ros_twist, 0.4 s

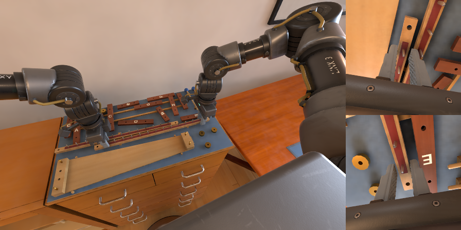R 470 -317 981, 0 0 -100, 99 -10 0, 23. L 508 98 997, 0 -1 -100, 100 -9 0, 20. Base. Camera 121 -30 1520, 60 -25 -76, -39 -92 0

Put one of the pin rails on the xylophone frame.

right_twist: {linear: {x: 0.000, y: 0.000, z: 0.000}, angular: {x: 0.00, y: 0.00, z: 0.00}}
right_gripper: {position: 0.002}
left_twist: {linear: {x: 0.000, y: 0.000, z: -0.001}, angular: {x: 0.00, y: 0.00, z: 0.00}}
left_gripper: {position: 0.001}
cmd_vel: {linear: {x: 0.000, y: 0.000}, angular: {z: 0.000}}
